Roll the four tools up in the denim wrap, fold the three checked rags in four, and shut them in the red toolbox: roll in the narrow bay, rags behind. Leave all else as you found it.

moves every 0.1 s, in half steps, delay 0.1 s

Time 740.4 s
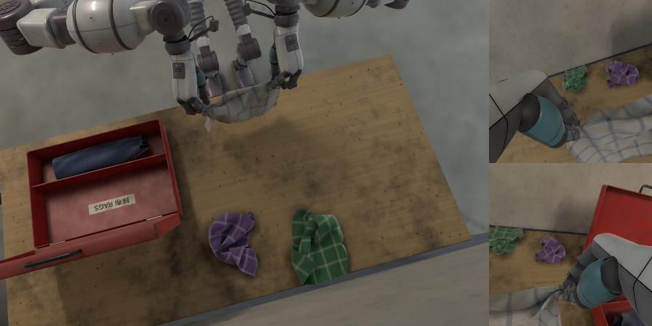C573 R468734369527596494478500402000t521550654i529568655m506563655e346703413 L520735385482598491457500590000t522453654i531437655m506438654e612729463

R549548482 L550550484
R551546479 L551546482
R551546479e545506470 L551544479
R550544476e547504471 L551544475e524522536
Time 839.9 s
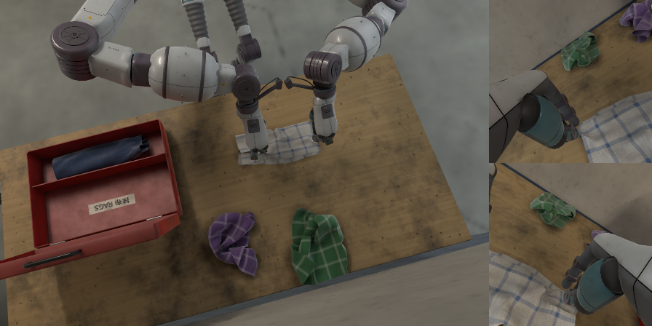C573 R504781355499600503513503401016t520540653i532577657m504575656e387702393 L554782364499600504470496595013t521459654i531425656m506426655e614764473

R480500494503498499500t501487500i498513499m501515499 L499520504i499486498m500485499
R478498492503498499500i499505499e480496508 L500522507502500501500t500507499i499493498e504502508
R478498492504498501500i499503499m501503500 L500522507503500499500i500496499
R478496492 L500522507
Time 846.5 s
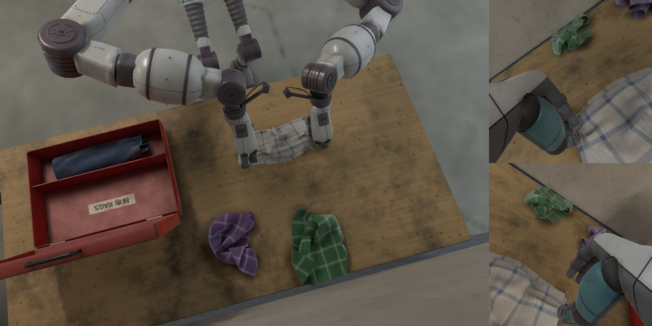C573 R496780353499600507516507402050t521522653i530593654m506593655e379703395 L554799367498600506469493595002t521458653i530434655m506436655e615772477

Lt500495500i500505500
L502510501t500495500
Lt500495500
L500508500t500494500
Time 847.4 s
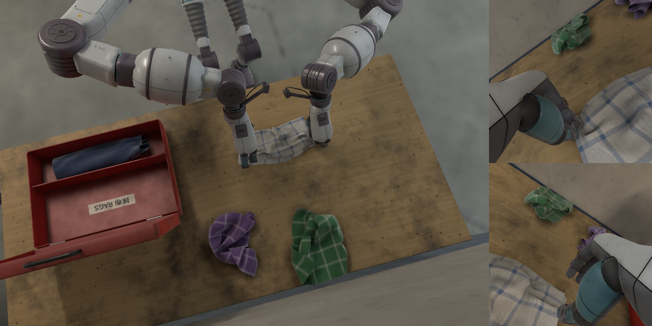C573 R496780353499600507516507402050t521522653i530593654m506593655e379703395 L554800367498600507469493595000t521451654i530438655m506440654e615772477

L500510500
hold
L499508502i497522490
hold
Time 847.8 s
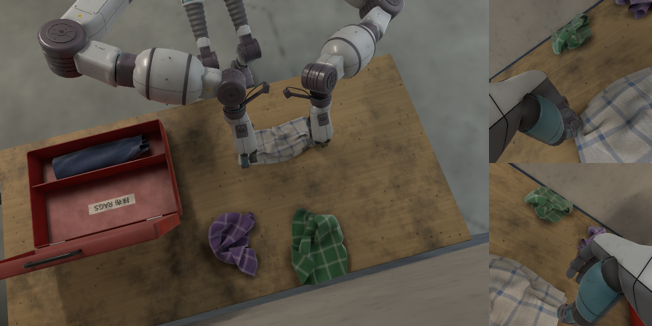C573 R496780353499600507516507402050t521522653i530593654m506593655e379703395 L554800367498600506469493595000t520448653i531439654m506442653e615772477

hold
L501508503
hold
hold
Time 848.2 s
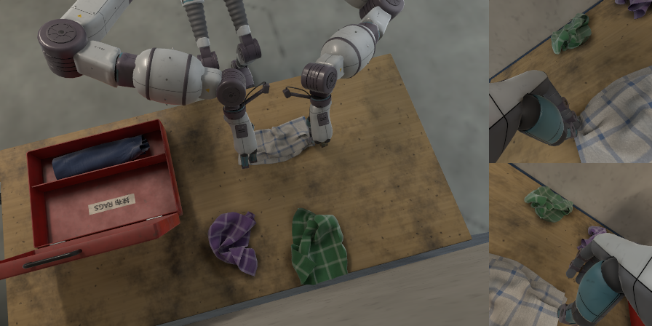C573 R496780353499600507516507402050t521522653i530593654m506593655e379703395 L554800367498600506469493595000t520448653i531439654m506442653e615772478

hold
L499508502
hold
L499510502
L501510503
L501508503
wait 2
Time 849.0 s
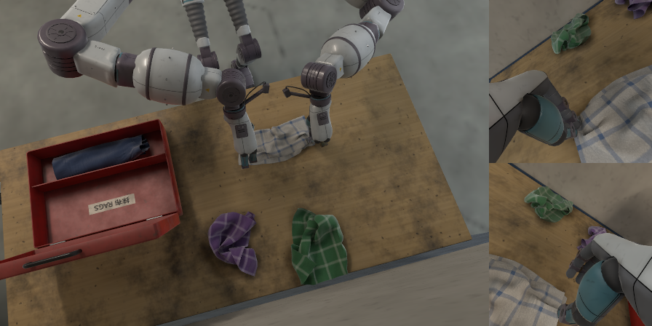C573 R496780353499600507516507402050t521522653i530593654m506593655e379703395 L553800367498600506469493595000t520448653i531439654m506442653e615772478

hold
L499510502
hold
hold
L500508500
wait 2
L500500500
L500498500
L500490500
L497478501
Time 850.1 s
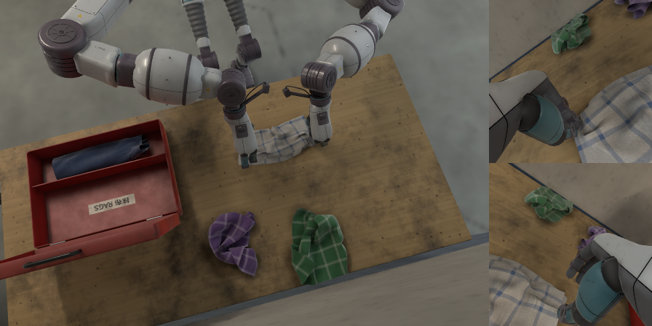C573 R496780353499600507516507402050t521522653i530593654m506593655e379703395 L553799367498600507469493595000t520448653i531439654m506442653e615772478

L497466501
L496462499
L497460498
L497460498
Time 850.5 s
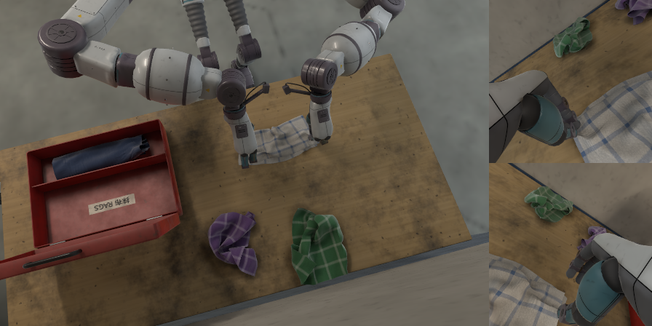C573 R496780353499600507516507402050t521522653i530593654m506593655e379703395 L553794368498600507469493595000t520448653i531439654m506442653e615770476

L498464499
L498468499t501500500i499497500m500494501
L498478499
L498488499i499498500
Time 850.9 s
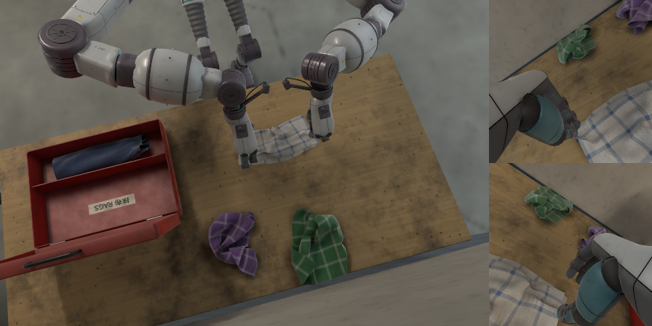C573 R496780353499600507516507402050t521522653i530593654m506593655e379703395 L552786367498600507470493595000t520448653i531438655m506441653e614767474

L500496500t502492497i499505498m500501500
hold
Lt501496499i500503499m500501500
Lt501499499i500501499m500499500
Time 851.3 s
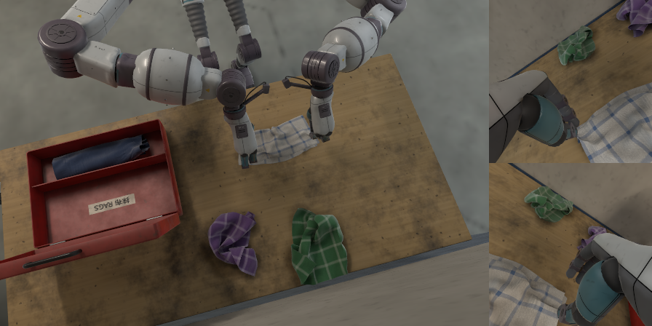C573 R496780353499600507516507402050t521522653i530593654m506593655e379703395 L552785367498600507469493595000t520448653i530435655m506437654e614766473

L500500500
Lt501499499
Lt501498500
L499502502t501505501i500495501m500493501
L498504503498498499500t501519501i500486502m500483502e503494502
L497508508497496498500t501527500i501476501m500478500
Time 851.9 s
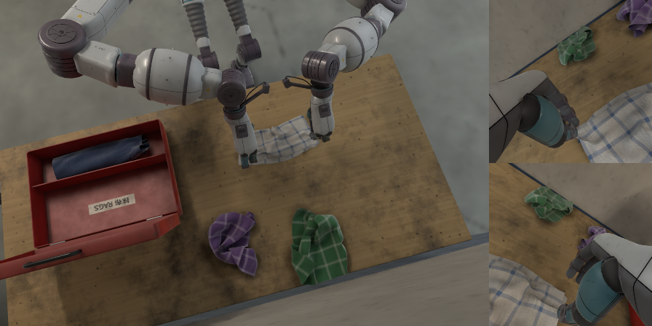C573 R496780353499600507516507402050t521522653i530593654m506593655e379703395 L552785367498600507469493595000t520451653i530432655m506433655e614766473

L496508512496494499500t500524500i500477500m500478500
L494512515496494499500
L493516517494492498500i499493499
L491518516494492498500t501501500i499498499
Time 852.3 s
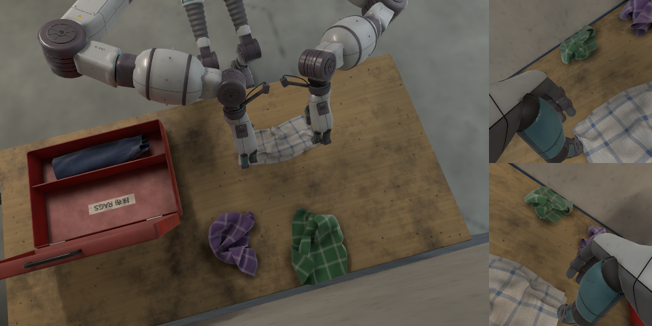C573 R496780353499600507516507402050t521522653i530593654m506593655e379703395 L551786369498600504466496594047t521476653i530409656m506409655e615767475

L491516516494492498500
L494514515495494497500
L495514514497494498500
L496510509498496499500
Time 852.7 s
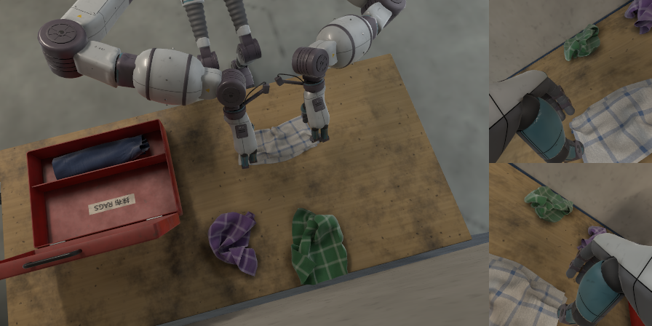C573 R496780353499600507516507402050t521522653i530593654m506593655e379703395 L550790372500600499461501592050t521477653i530407655m506407655e615769477

L498506506498496499500
hold
hold
hold
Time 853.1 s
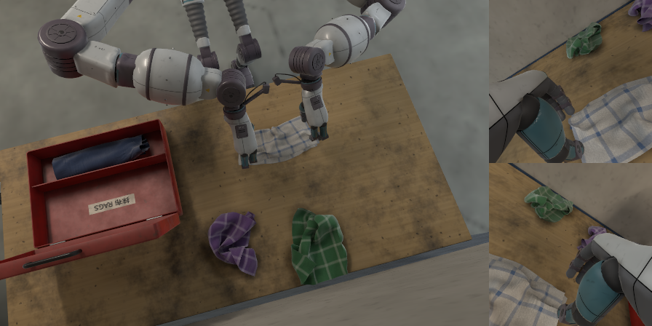C573 R496780353499600507516507402050t521522653i530593654m506593655e379703395 L550791374501600498458502591050t521477653i529407655m506407655e615771478

L498506499
L498514499
L500526500
L501532498
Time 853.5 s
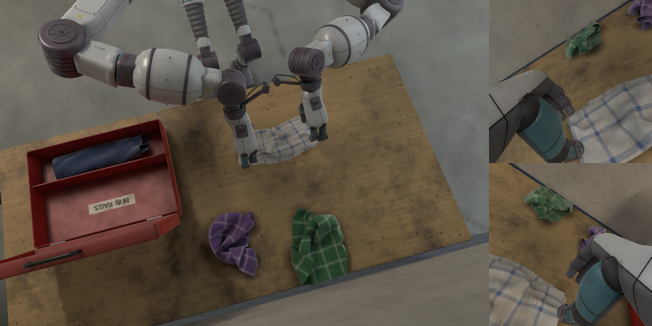C573 R496780353499600507516507402050t521522653i530593654m506593655e379703395 L549793374501600498459502591050t521477653i529407655m506407655e615771478

L501528498
L500518500
L500508500
L500504500
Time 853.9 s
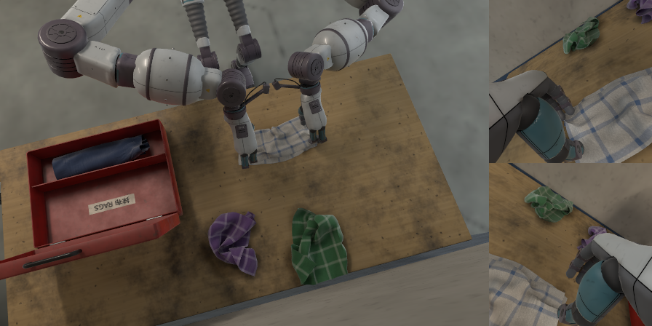C573 R496780353499600507516507402050t521522653i530593654m506593655e379703395 L549798374501600498459502591050t521477653i529407655m506407655e615774479

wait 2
L500502500
L500504500
L500508500
L500510500
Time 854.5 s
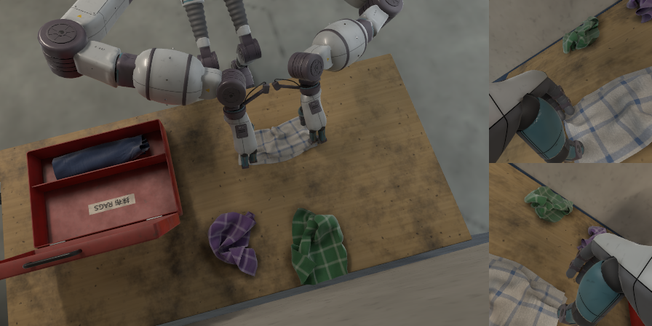C573 R496780353499600507516507402050t521522653i530593654m506593655e379703395 L549798373501600498459502591050t521477653i529407655m506407655e615774480

L502512501
L502510501499502502500e506498509
L500500500500500500500m500499499
hold
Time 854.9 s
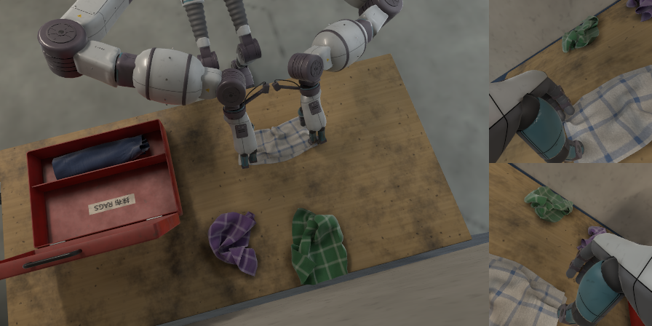C573 R496780353499600507516507402050t521522653i530593654m506593655e379703395 L549800374501600498459502591050t522477653i529407655m506407655e615774480

L498502499500500500500
hold
hold
Lm500500501
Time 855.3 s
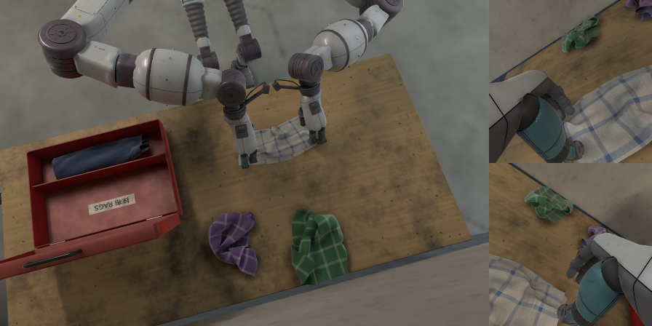C573 R496780353499600507516507402050t521522653i530593654m506593655e379703395 L549799374501600498459502591050t522477653i529407655m506407654e615774480

Lt499500500
L500504500
hold
L500506500
hold
Lt500501500
Lm500500499
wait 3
Lt500498500i500503500m500502500
L502508501t500496500i500505500m500504501
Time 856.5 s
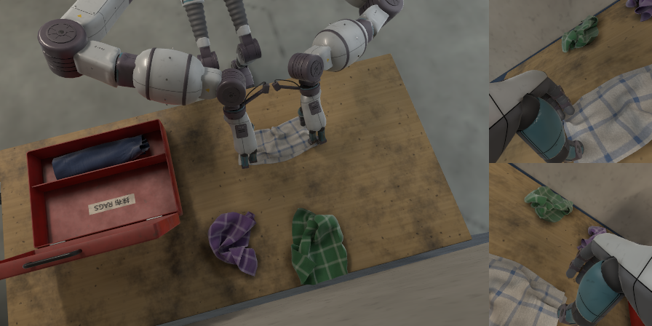C573 R496780353499600507516507402050t521522653i530593654m506593655e379703395 L549800374501600498459502591050t521477653i529407655m506407654e615774480

hold
Lt500496500i500505500m500504500
L501506498t500496500i500505500m500505500
Lt500496500i500505500m500505500
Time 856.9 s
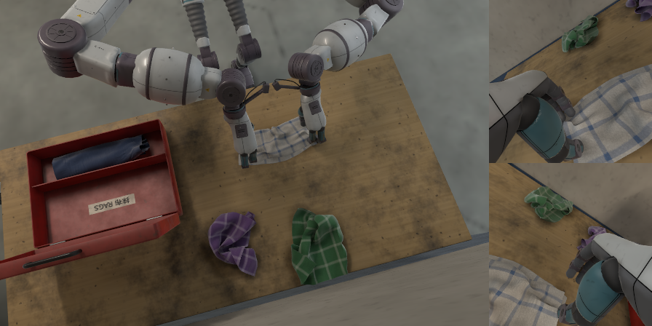C573 R496780353499600507516507402050t521522653i530593654m506593655e379703395 L549800374501600498459502591043t521475653i529412655m506411654e615774480

L501508498t500496500i500505500m500505500
Lt500495500i500505500m500505500
Lt500495500i500506500m500505500
Lt500495500i500506500m500505500
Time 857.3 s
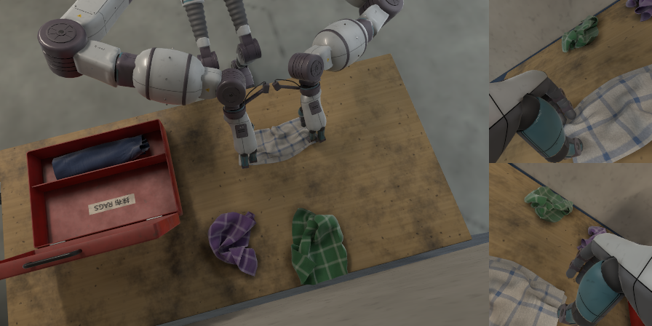C573 R496780353499600507516507402050t521522653i530593654m506593655e379703395 L549800374501600498459502591034t521472653i529418655m506418654e615774480

Lt500494500i500506500m500505500
Lt500494500i500506500m500505500
L500506500t500494500i500506500m500505500
Lt500494499i501507499m500505500
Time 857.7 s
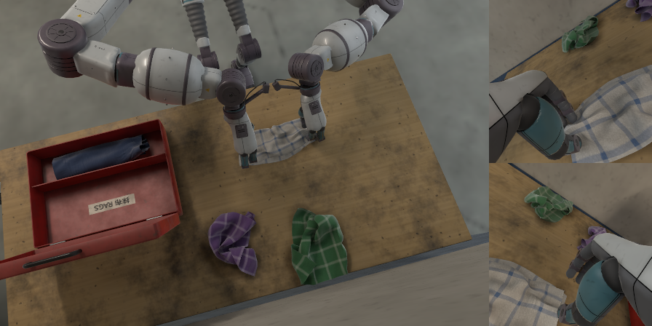C573 R496780353499600507516507402050t521522653i530593654m506593655e379703395 L549800374501600498459502591022t521467654i529425655m506424654e615774480

L501508498t500494499i501507499m500504500
Lt500494500i500506500m500504501
Li500504500m500504500
Lt500495500i500505500m500504500
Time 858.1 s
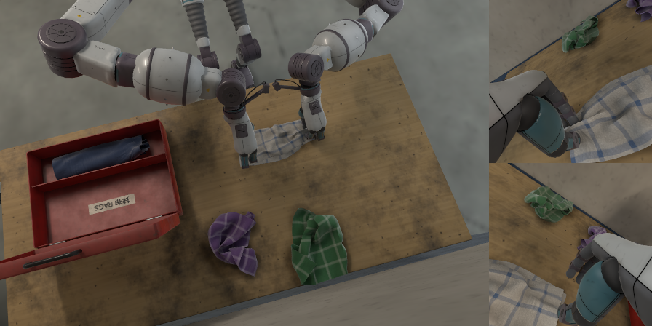C573 R496780353499600507516507402050t521522653i530593654m506593655e379703395 L550800374501600498459502591011t521462653i530432655m506429654e615774480

Lt500493500i500506500m500505500
Lt501493499i500506499
Lt501497499m500505500
Li500503499m500506500
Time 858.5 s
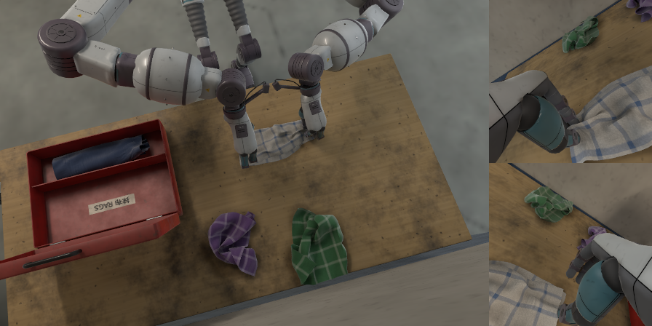C573 R496780353499600507516507402050t521522653i530593654m506593655e379703395 L550799373501600498459502591005t521460654i530435655m506433655e615774480

L499508502t501486496i499508497m500503498
Lt503474492i499515494m500505496
Lt504463486i498522490m501508494
hold
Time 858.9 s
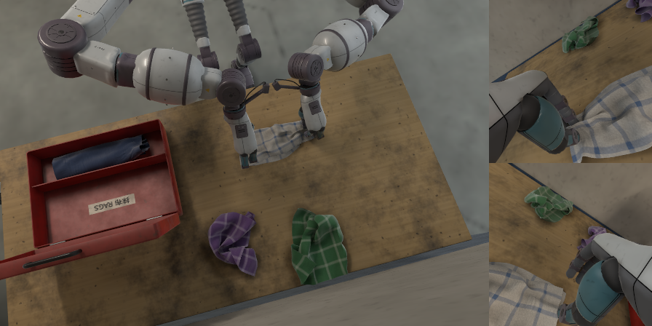C573 R496780353499600507516507402050t521522653i530593654m506593655e379703395 L550799374501600498459503591000t522456653i531437655m506435654e615774480

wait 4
L497506501
hold
L497508501
hold
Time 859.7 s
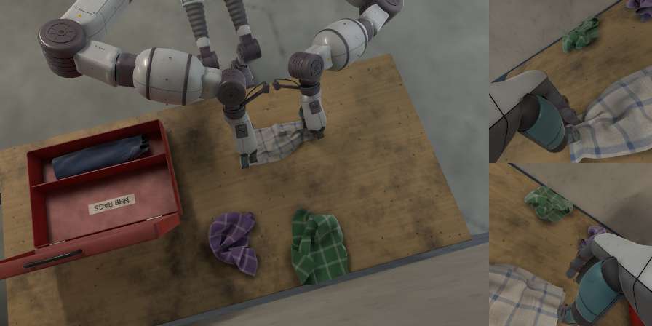C573 R496780353499600507516507402050t521522653i530593654m506593655e379703395 L550799374501600498459503591000t522455653i532437655m506436653e615774480

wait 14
L500500500
L497498501
L497488501
L497478501
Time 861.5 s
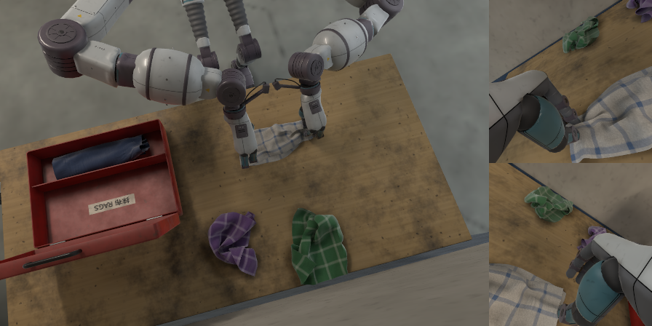C573 R496780353499600507516507402050t521522653i530593654m506593655e379703395 L549799374501600498459502591000t522455653i532436655m506437653e615774480

L498466499m500508497
L497462498
L497460498i496523490
L497462501t504470488
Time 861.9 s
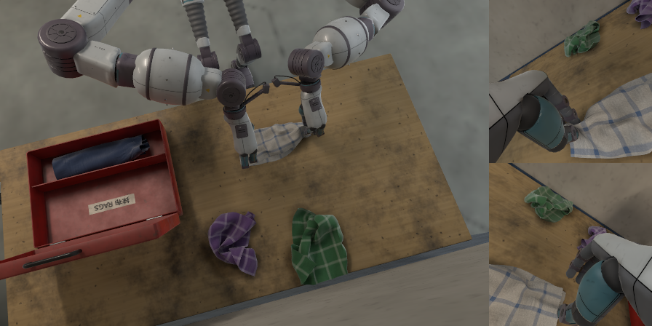C573 R496780353499600507516507402050t521522653i530593654m506593655e379703395 L549793374501600498459502591000t521453652i532436655m506437653e615772478

L498464499m501508496
L498468499t505469487i498524489e501480491
L498478499i498524489m501508496
L500486500
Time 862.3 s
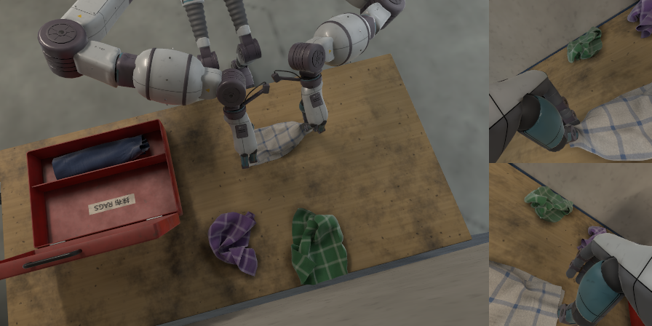C573 R496780353499600507516507402050t521522653i530593654m506593655e379703395 L548786373501600498459502591000t520453653i530436655m506438653e615769476

L500494500t505469487
hold
hold
hold
L499492497
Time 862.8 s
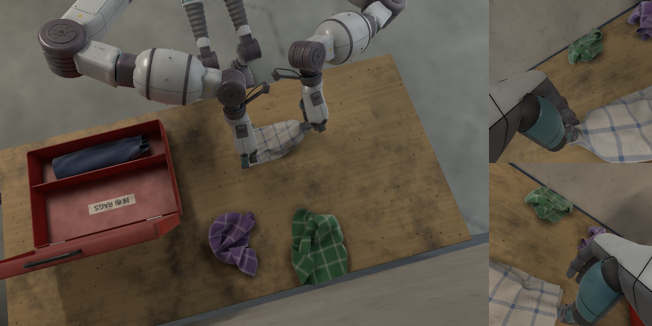C573 R496780353499600507516507402050t521522653i530593654m506593655e379703395 L548784373501600498459502591000t520453653i530436655m506438653e615768475

L499482494
L498464489500502500500
L496448485498502499500
L496434481498502499500
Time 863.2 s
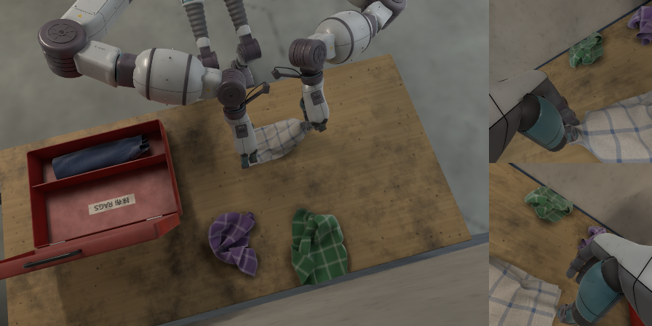C573 R496780353499600507516507402050t521522653i530593654m506593655e379703395 L548779372501600498460502591000t520453653i530436655m506438653e614766474

L498424479497502498500e492460470
L497422476496504499500e492456470
L498422474
L502424472497504498500
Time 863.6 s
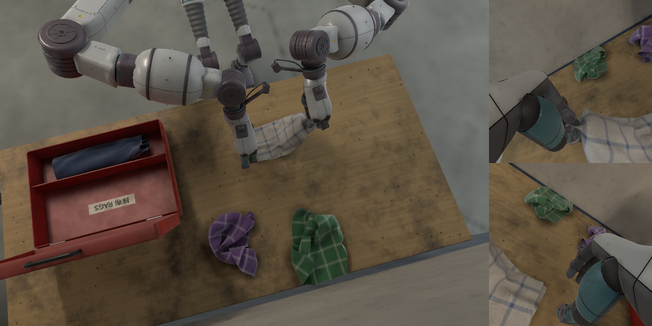C573 R496780353499600507516507402050t521522653i530593654m506593655e379703395 L547764367501600495461505592000t520453653i530436655m506438653e613759468

L506424470495504497500
L507424468494504498500
L510424468494504498500e490458479
L511426466494504498500e491458482
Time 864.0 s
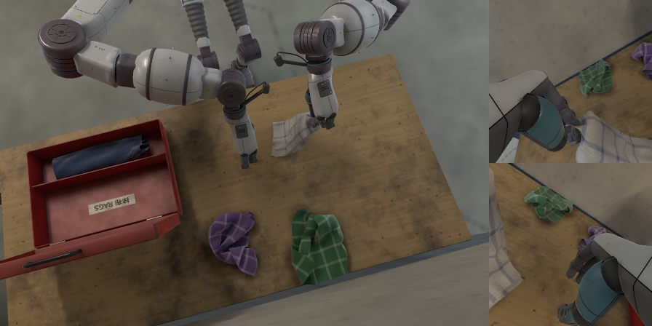C573 R496780353499600507516507402050t521522653i530593654m506593655e379703395 L549748361503600493464508593000t520453653i530436655m506438653e610751462

L509428465494504498500e488458479
L509428465494504498500e486460478
L512426465494504498500e486460481
L511426466494504498500e483460479
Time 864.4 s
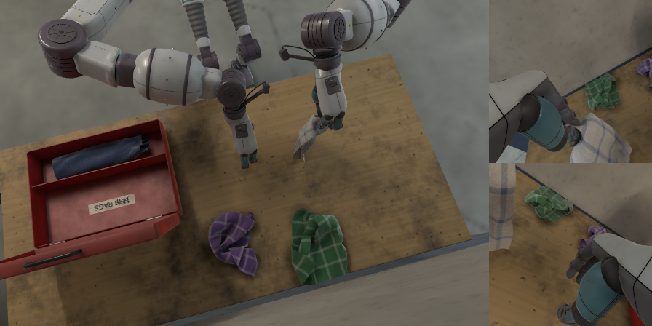C573 R496780353499600507516507402050t521522653i530593654m506593655e379703395 L551733354504599489467512594000t520453653i530436655m506438653e607742457

L511426466492504497500e485460483
L509434470492504497500e485464483
L508442474e486468485
L505460482496502499500e491478492
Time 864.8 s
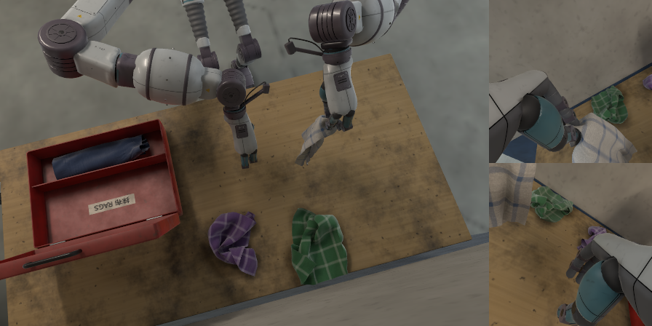C573 R496780353499600507516507402050t521522653i530593654m506593655e379703395 L553719347505599485470516594000t520453653i530436655m506438653e604734453

L505474489
L503490495
hold
hold
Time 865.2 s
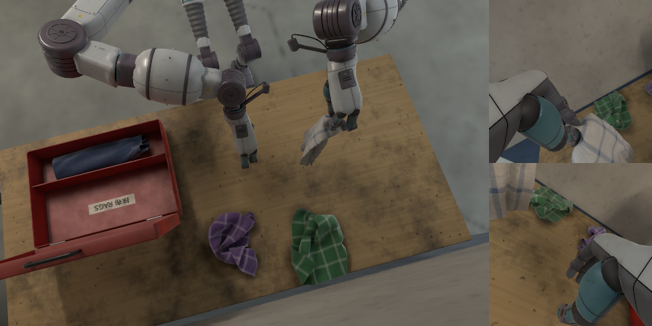C573 R496780353499600507516507402050t521522653i530593654m506593655e379703395 L554714345505599484470517594000t520453653i530436655m506438653e602731452

L498502499
hold
hold
hold
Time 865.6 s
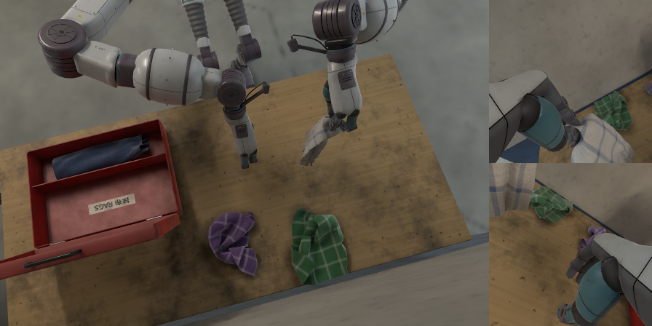C573 R496780353499600507516507402050t521522653i530593654m506593655e379703395 L554714345505598483470517594000t520453653i530436655m506438653e602731452

hold
hold
hold
hold
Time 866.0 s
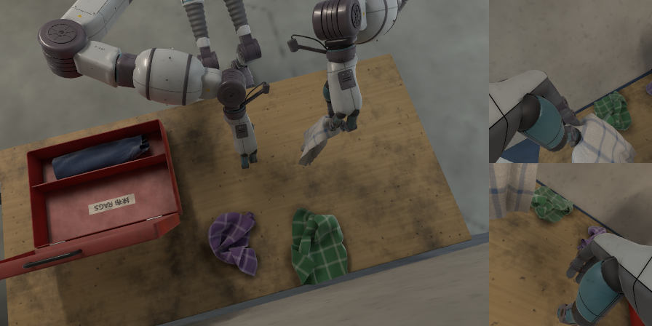C573 R496780353499600507516507402050t521522653i530593654m506593655e379703395 L554714345505598483470517594000t520453653i530436655m506438653e602731452

hold
hold
hold
hold
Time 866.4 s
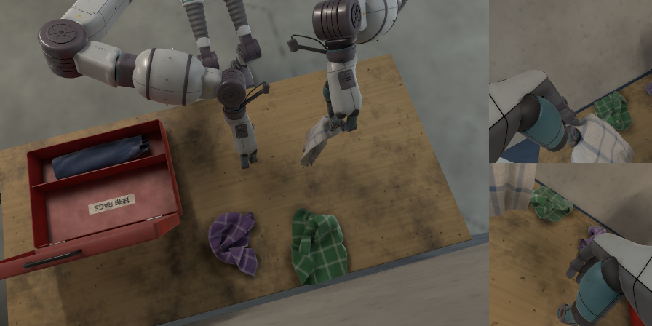C573 R496780353499600507516507402050t521522653i530593654m506593655e379703395 L554714345505598483470517594000t520453653i530436655m506438653e602731452

hold
hold
hold
hold
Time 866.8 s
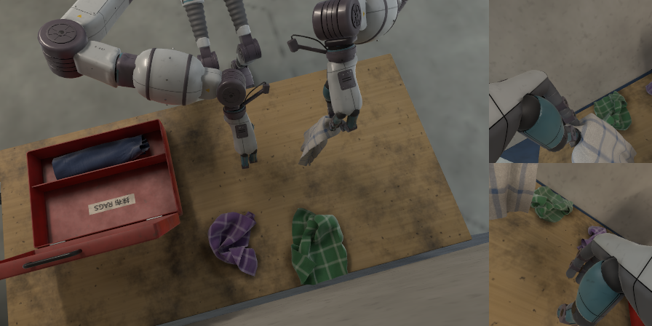C573 R496780353499600507516507402050t521522653i530593654m506593655e379703395 L554714345505598483470517594000t520453653i530436655m506438653e602731452

hold
hold
hold
L519500440
L531500402
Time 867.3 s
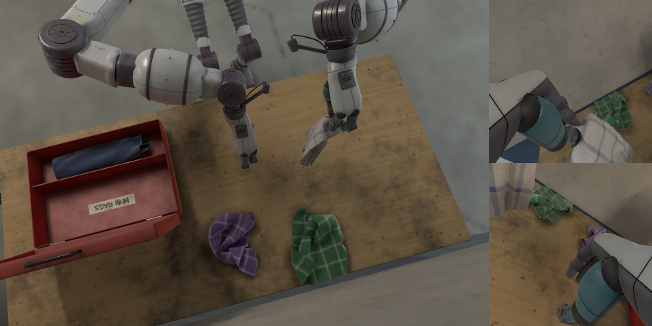C573 R496780353499600507516507402050t521522653i530593654m506593655e379703395 L554714345505598483470517594000t520453653i530436655m506438653e602731452

L503502482e493494493
L464500609e545512543
L452494676e561522559
L486492570e521508522
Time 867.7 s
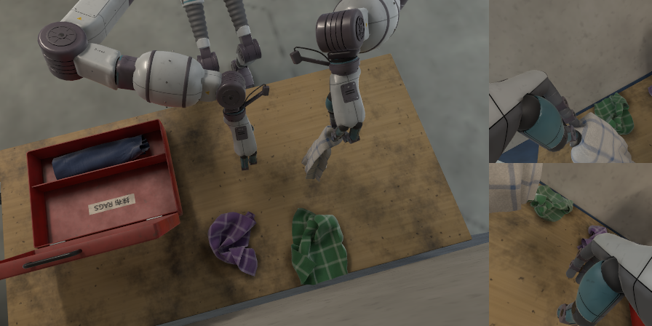C573 R496781352499600508516508402050t521522653i530593654m506593655e379703395 L554715342505599484470517594000t520453653i530436655m506438653e602731451

L526500416e468488468
L549506320e437470440
L519512416
L478502575
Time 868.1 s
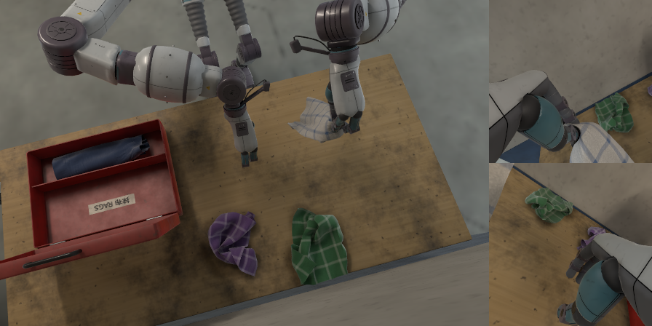C573 R496781352499600507516507402050t521522653i530593654m506593655e379703395 L557715333504599485470516594000t520453653i530436655m506437653e598729448

L453488684e561526559
L477488603e532510532
L519498440e479490478
L549510320e437474437
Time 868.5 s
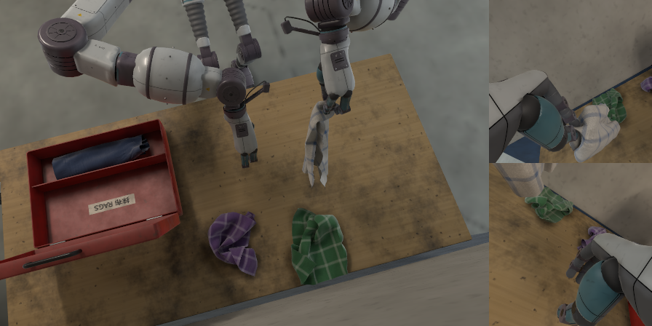C573 R497779354499600506516507402050t521522653i530593654m506593655e379703395 L551713357505598481470520593000t520453653i530436655m506438653e606732456

L526514384e463482465
L485502546
L454486675
L467486640
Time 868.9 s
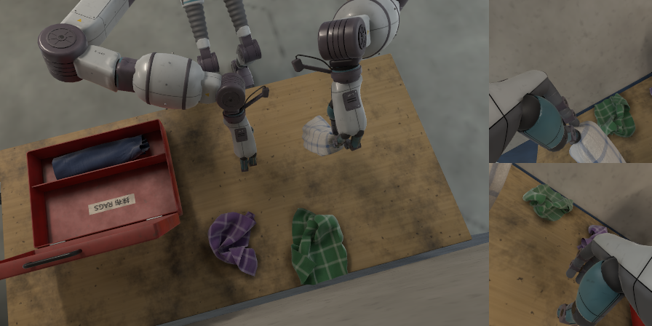C573 R496782351499600508516508402050t521522653i530593654m506593655e379703395 L555716338505599485470515594000t520453653i530436655m506438653e600730450

L502500497
L522510408e473486472
L516514424
hold
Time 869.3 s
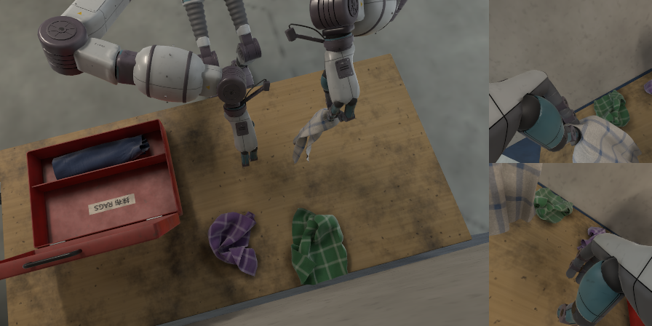C573 R496780353499600507516507402050t521522653i530593654m506593655e379703395 L553714348505598483470518594000t520453653i530436655m506438653e603732453

hold
hold
hold
L498506492
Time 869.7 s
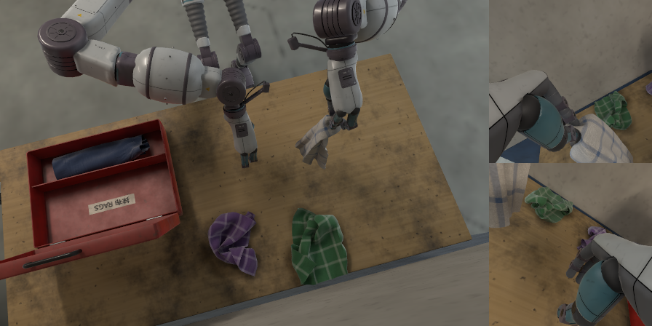C573 R496780353499600507516507402050t521522653i530593654m506593655e379703395 L554713346505598483470518594000t520453653i530436655m506438653e603731452

hold
hold
hold
hold
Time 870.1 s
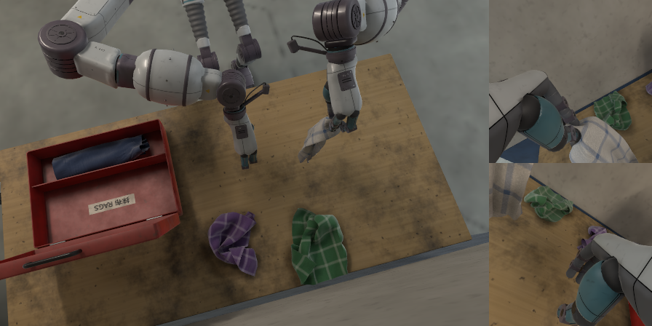C573 R496780352499600507516507402050t521522653i530593654m506593655e379703395 L554714344505599483470517594000t520453653i530436655m506438653e602731452

hold
hold
L499502497
hold
